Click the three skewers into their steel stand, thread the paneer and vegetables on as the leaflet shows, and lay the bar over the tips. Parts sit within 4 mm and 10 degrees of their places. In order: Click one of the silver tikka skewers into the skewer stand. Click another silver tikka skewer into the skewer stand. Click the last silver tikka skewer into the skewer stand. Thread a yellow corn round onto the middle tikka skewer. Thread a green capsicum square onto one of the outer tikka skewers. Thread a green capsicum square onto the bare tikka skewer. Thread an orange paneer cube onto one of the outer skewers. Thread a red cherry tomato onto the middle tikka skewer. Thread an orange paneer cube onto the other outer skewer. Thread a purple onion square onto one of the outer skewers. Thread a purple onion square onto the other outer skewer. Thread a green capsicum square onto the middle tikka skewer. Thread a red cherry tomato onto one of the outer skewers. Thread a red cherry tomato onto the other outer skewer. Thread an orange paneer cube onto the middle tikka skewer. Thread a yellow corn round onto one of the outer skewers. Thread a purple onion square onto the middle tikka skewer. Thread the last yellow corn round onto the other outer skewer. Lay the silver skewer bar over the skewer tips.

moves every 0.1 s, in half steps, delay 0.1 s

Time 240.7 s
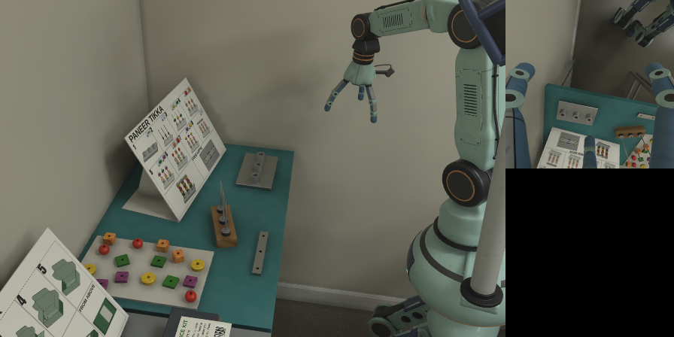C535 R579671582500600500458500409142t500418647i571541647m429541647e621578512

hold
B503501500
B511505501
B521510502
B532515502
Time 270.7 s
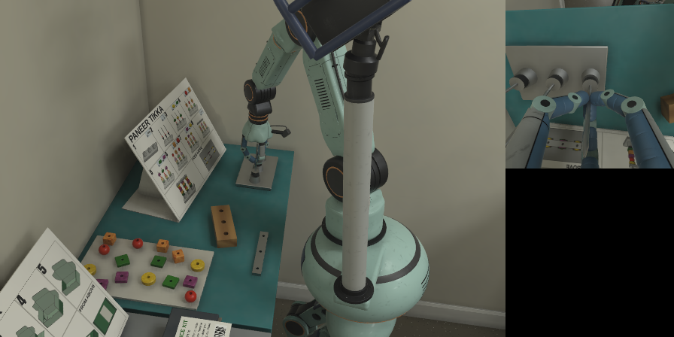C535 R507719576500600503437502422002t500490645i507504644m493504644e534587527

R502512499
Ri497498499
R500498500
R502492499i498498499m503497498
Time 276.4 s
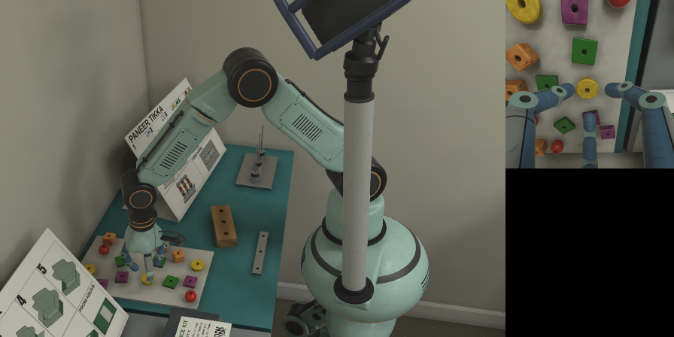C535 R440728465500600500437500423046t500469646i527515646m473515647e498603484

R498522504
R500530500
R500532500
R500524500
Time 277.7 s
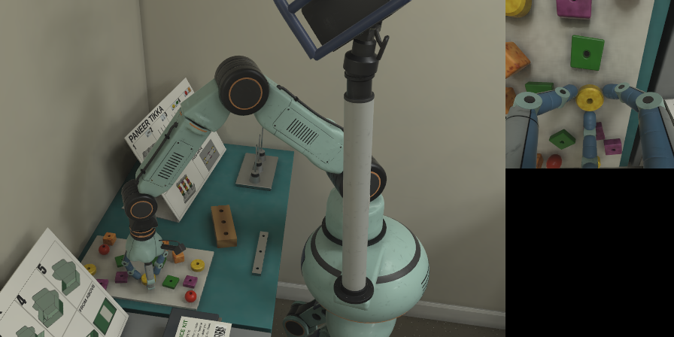C535 R439737466500600500437500423037t500474646i523513646m477513647e494608483

Rt500499500i499499500m504497500
Rt500501499i498499499m502499499
Rt500505498i494496497m506497497
Rt500510497i490494496m509495496
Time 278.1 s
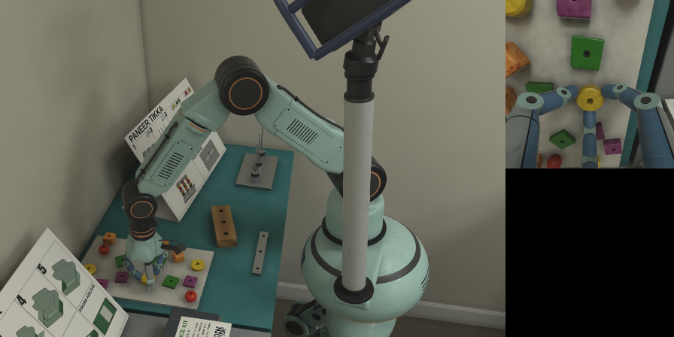C535 R439737466500600500437500423034t500475647i522513647m479512647e494608483

Rt500507498i492495497m507496497
hold
hold
R500496500
R500492500
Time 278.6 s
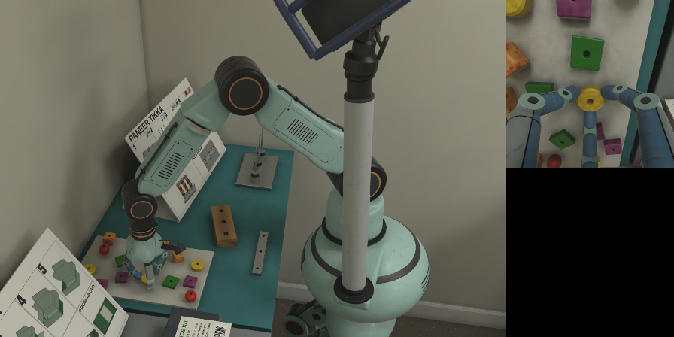C535 R439737466500600500437500423032t500477646i521513646m480512646e494608483

R500490500
R502486503
R510476515
R517466532
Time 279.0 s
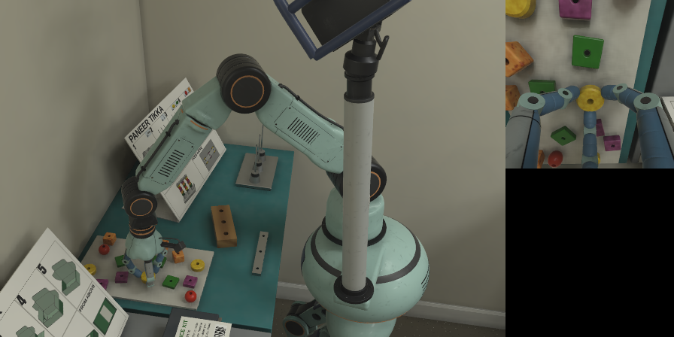C535 R439734466500600500437500423032t500477646i521513646m480512646e495607484

R530460555
R541460573
R546460584
R548462588t500508497i491494496m508495496
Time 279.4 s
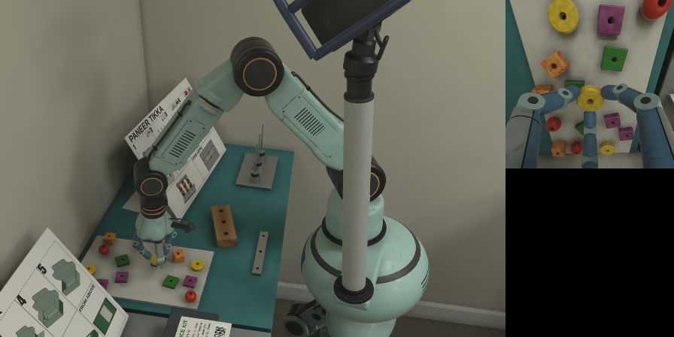C535 R445726477500600500437500422032t500477646i521513646m480512646e503598490

R550464591i490493496m509494496
R550466591t500509497
R550468591i489493495
R551470593
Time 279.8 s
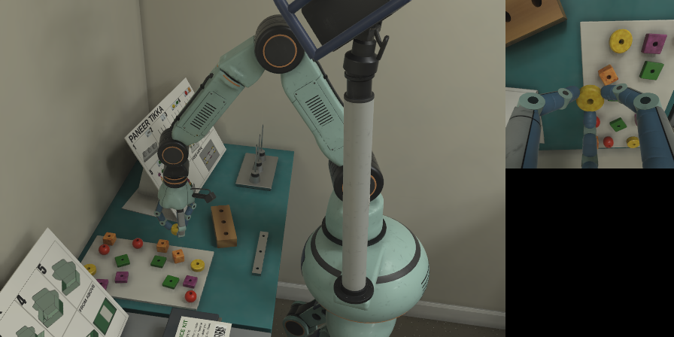C535 R456718496500600499437499423031t500477646i521512646m480511646e514590499

R550470591t500509496
R551470593
R551472593
R551474593
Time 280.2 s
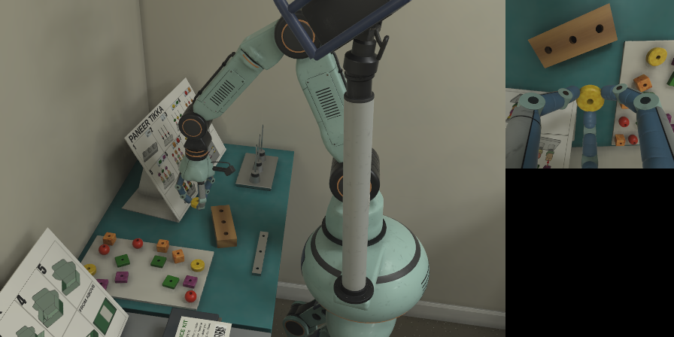C535 R468711517500600499437499423031t500477646i521512646m480512646e526584505

R551474593
R551476593
R550476594
R550476594
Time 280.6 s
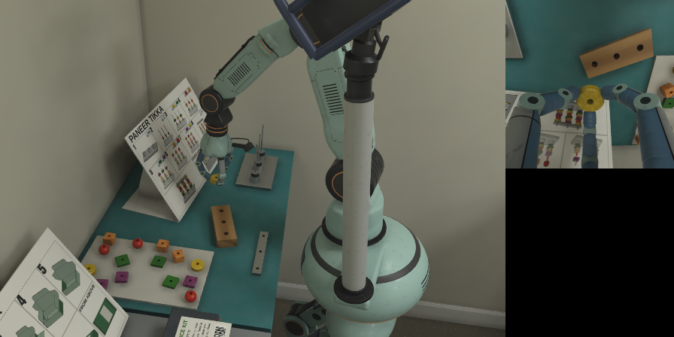C535 R479706537499600499437499423031t500477646i521512646m480512646e534581509

R551476596
R552478595
R551480596
R551484596503500498500i490492496
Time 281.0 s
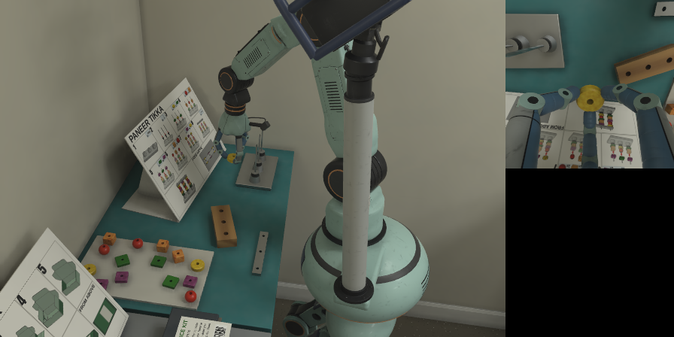C535 R491700558499600499437499423031t500477646i521512646m480512646e539580512

R551486596
R552486595
R548492588
R540498579
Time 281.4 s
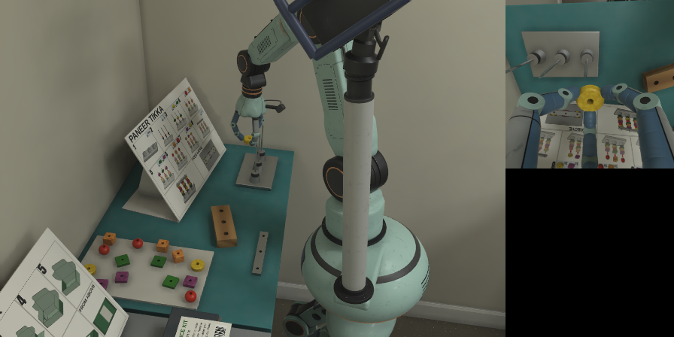C535 R502697578500600499437499423031t500477646i521512646m480512646e539582519

R529504557
R519508538
R509504518
hold
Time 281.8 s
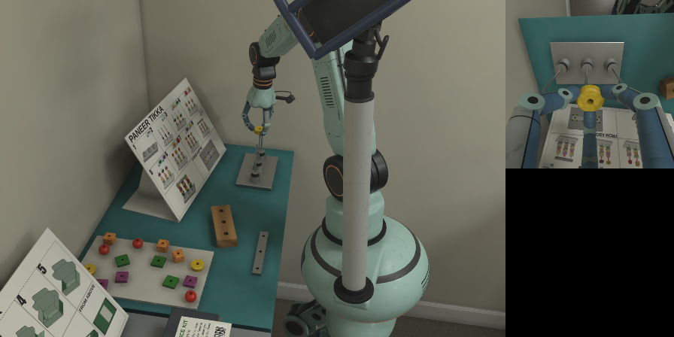C535 R509697591500600500437500423031t500477646i521512646m480512646e539584526

hold
hold
R497506499
R497512499
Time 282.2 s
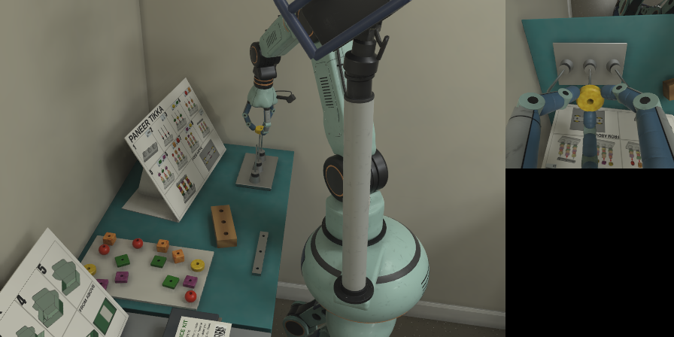C535 R510697592500600500437500423031t500477646i521512646m480512646e539584527

R500516500
R500520500
R500528500
R500536500
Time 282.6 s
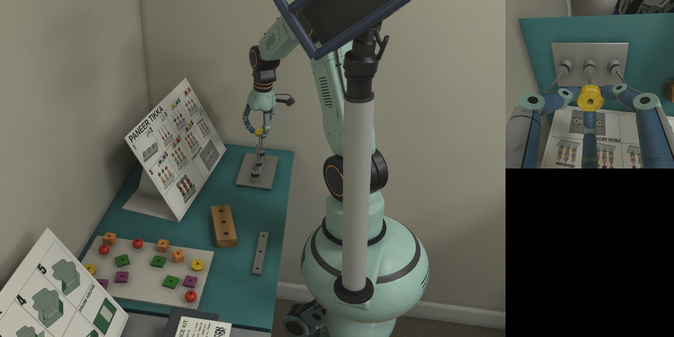C535 R509701592500600500437500423031t500477646i521512646m480512646e538585528

R500548500
R500558500
R499564503
R500564500
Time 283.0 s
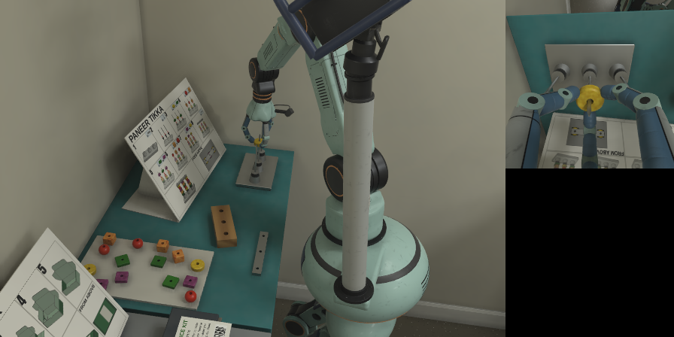C535 R509711592500600500437500423031t500477646i521512646m480512646e535589533

R500552500
R500542500
R500526500
R500514500t500507497i492494496m506495497
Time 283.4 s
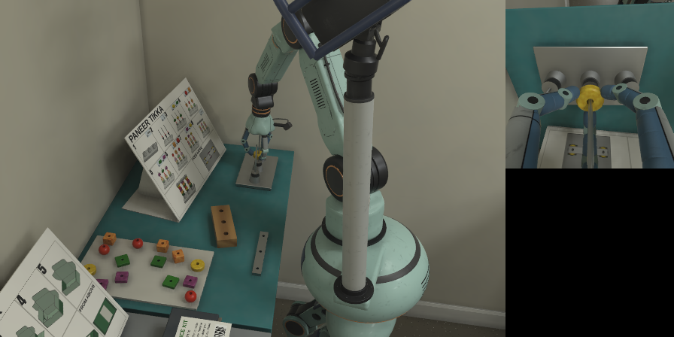C535 R509723592500600500437500423031t500477646i521512646m480512646e532594540

R500506500t500502499i497498499m502498499
Rt500499500i501501500m499501500
Rt500497500i503502500m497502500
Rt500495500i504502500m496503500
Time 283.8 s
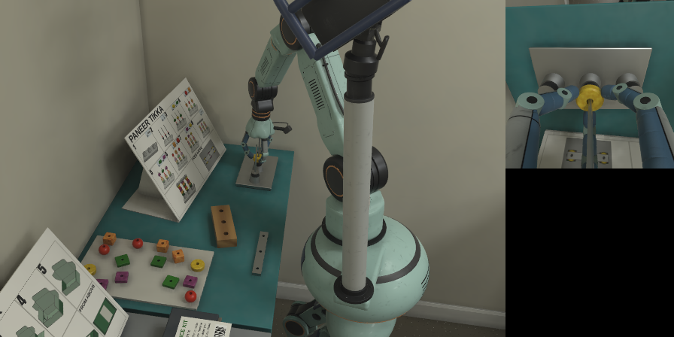C535 R509725592500600500437500423033t500476646i522513647m479512646e531595541

Rt500494500i505502500m495503500
Rt500496500i503501500
Ri501501500
hold
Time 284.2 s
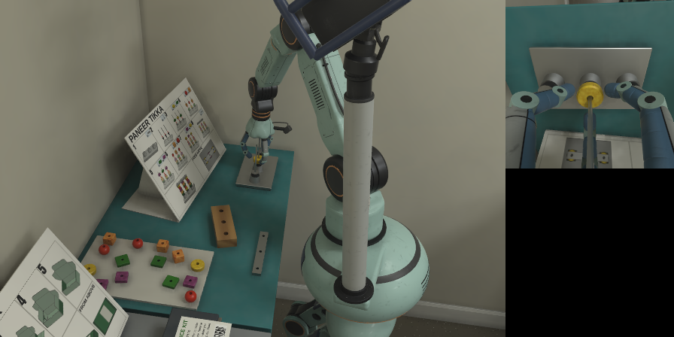C535 R509725592500600500437500423045t500470646i527515647m474515646e531595541

hold
R500486500
R500470500
R499446498
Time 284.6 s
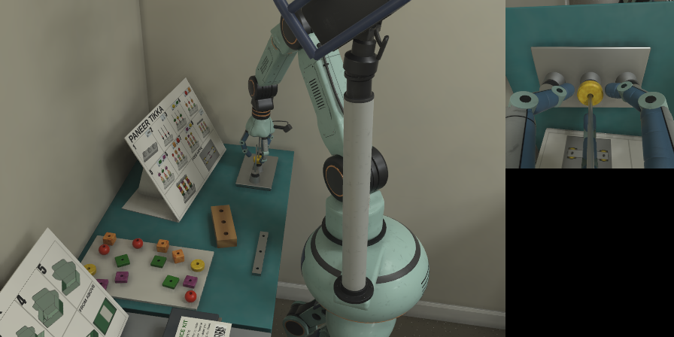C535 R509723592500600500437500423045t500469646i526515647m474515646e532594540

R501430497
R502428499
R502436496
R504456481
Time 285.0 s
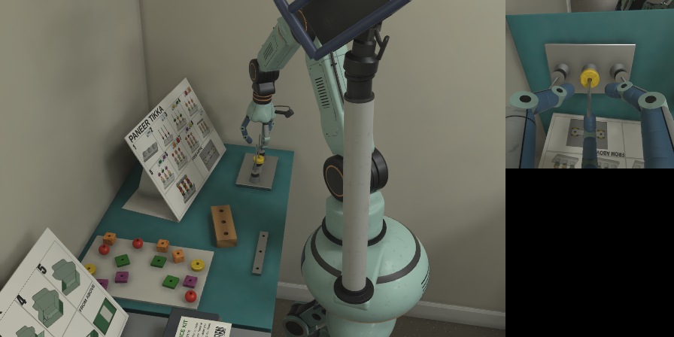C535 R509708592500600501437500423045t500469646i526515647m474515646e536588533

R505476459t500497500i503501500m497501500
R501496431500502500500
R495510409
R487518400498502501500i501501500m499501500
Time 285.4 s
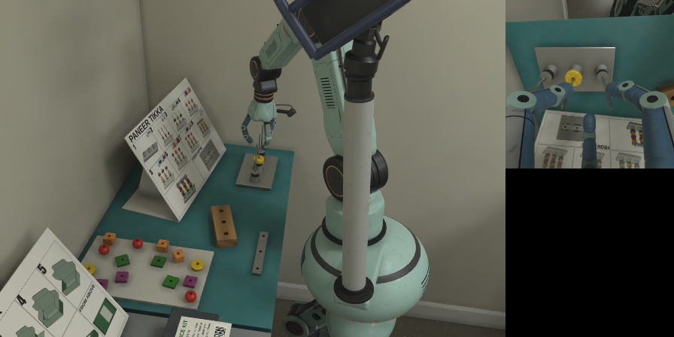C535 R510705580500600501436501423050t500467646i529516647m471516646e539583524

R479522400498504501500
R469524399
R463524400497502499500
R458524403497504499500
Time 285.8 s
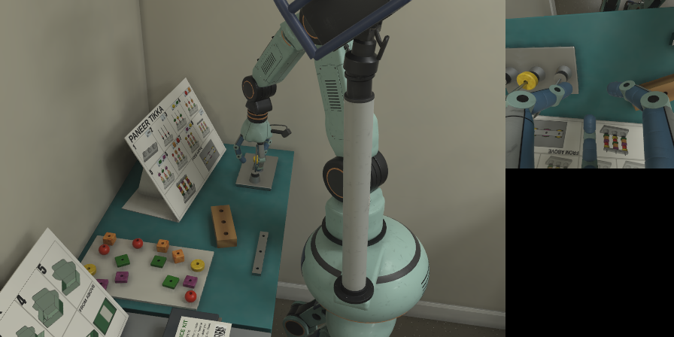C535 R504709558500600501435501424052t500466646i529517647m471517646e540580514

R454526404498504501500
R452526405
R450524406498502501500
R447522408498504501500
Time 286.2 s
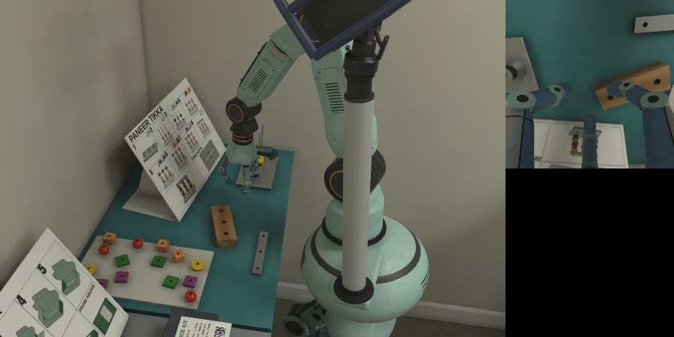C535 R495715537500600501433501426052t500466646i529517647m471517646e537580509

R444522407
R443522409497502502500
R443522406497504502500
R444520407
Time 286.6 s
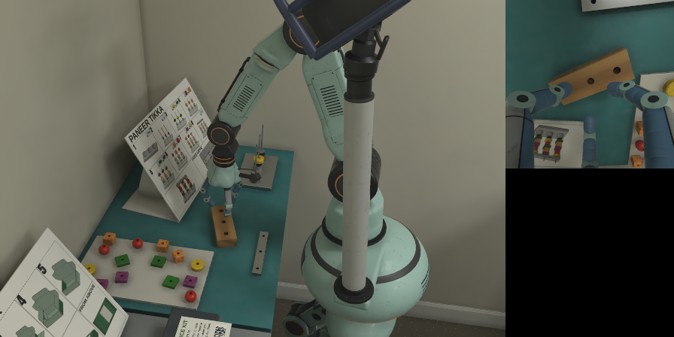C535 R483720517500600501431501428052t500466646i529517647m471517646e529583506

R441518407498502501500
R441518407498504501500
R443518406
R445516405498502501500
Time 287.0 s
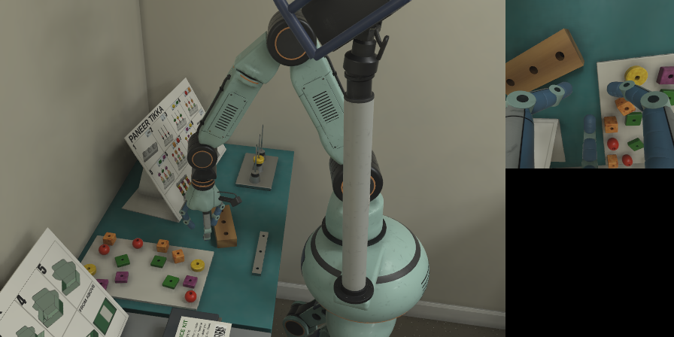C535 R471724496500600501429501429052t500466646i529517647m471517646e519587500

R446516406497504499500
R449514407
R451512408497502502500
R462510425
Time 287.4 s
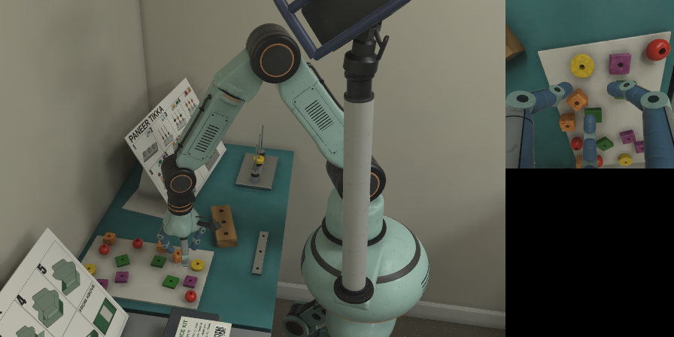C535 R459727475501600501428501431052t500466646i529517647m471517646e510593491

R471508443498502501500
R482504464
R491500482
R496500493
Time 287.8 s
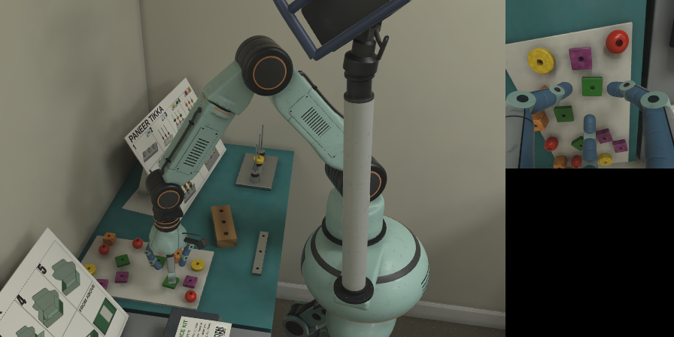C535 R454728464500600500427501432052t500466646i529517647m471517646e505597484

hold
hold
hold
R503514501
R504528500
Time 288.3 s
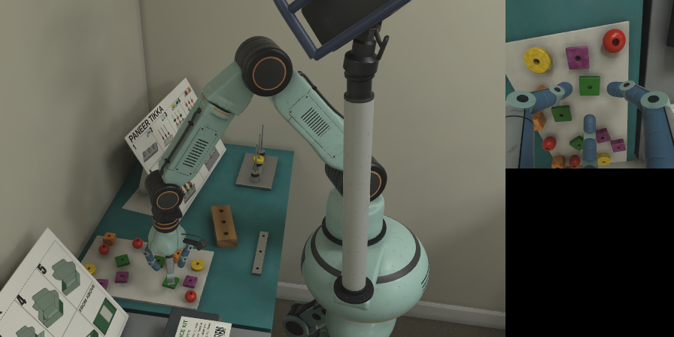C535 R454728464500600500427500432052t500466646i529517647m471517646e505597484

R502534499
R500534500
R500526500
R500516500
